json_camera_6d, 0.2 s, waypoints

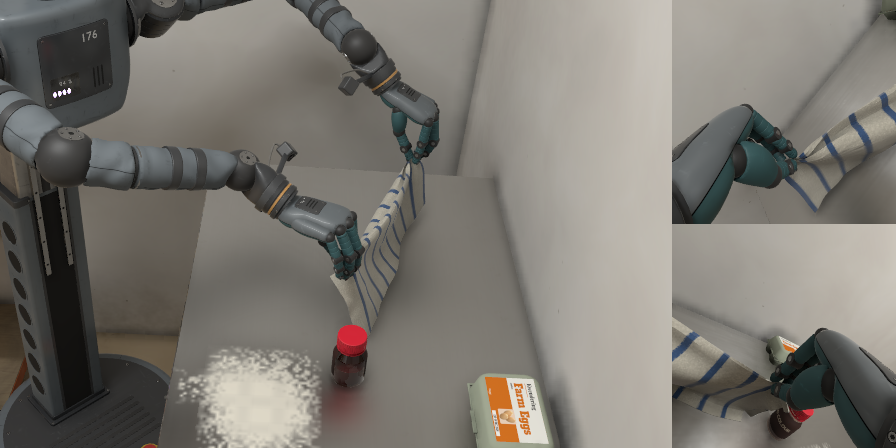R 23 61 1343, 37 83 41, 84 -11 -53, 0, tips 15 37 125, 23 48 125, 4 47 126, -12 47 121, -27 49 109. L 146 -125 1590, 8 82 56, -92 -16 37, 0, tips 15 -36 125, 22 -49 125, 4 -49 125, -12 -47 122, -28 -49 109. Camera 1010, 8 -78 -61
{"right": {"position": [0.023, 0.061, 1.343], "rotation": [0.393, -0.544, 0.741, 0.841, -0.114, -0.529], "gripper": 0.000, "thumb": [0.015, 0.037, 0.125], "index": [0.023, 0.048, 0.125], "middle": [0.004, 0.047, 0.126], "ring": [-0.012, 0.047, 0.121], "little": [-0.027, 0.049, 0.109]}, "left": {"position": [0.146, -0.125, 1.590], "rotation": [-0.392, 0.542, -0.743, -0.917, -0.161, 0.366], "gripper": 0.000, "thumb": [0.015, -0.036, 0.125], "index": [0.022, -0.049, 0.125], "middle": [0.004, -0.049, 0.125], "ring": [-0.012, -0.047, 0.122], "little": [-0.028, -0.049, 0.109]}}

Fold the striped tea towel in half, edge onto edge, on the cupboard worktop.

{"right": {"position": [0.014, 0.056, 1.343], "rotation": [0.376, -0.545, 0.750, 0.877, -0.054, -0.478], "gripper": 0.000, "thumb": [0.016, 0.056, 0.119], "index": [0.020, 0.039, 0.121], "middle": [0.005, 0.042, 0.123], "ring": [-0.012, 0.047, 0.121], "little": [-0.027, 0.050, 0.109]}, "left": {"position": [0.134, -0.128, 1.595], "rotation": [-0.381, 0.549, -0.744, -0.922, -0.168, 0.348], "gripper": 0.000, "thumb": [0.016, -0.053, 0.119], "index": [0.020, -0.039, 0.122], "middle": [0.005, -0.046, 0.124], "ring": [-0.012, -0.046, 0.122], "little": [-0.027, -0.049, 0.109]}}
